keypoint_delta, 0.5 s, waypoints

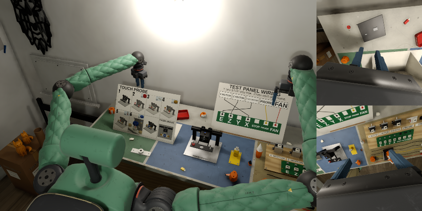R 576 714 928, 0 100 0, 92 0 -39, 110. L -168 897 1455, 0 100 0, 76 0 -65, 34. Base. Camera 1078, -3 60 80, 100 5 0

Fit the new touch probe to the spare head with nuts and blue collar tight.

R500500500 L429595586489499491513499511 B500500500
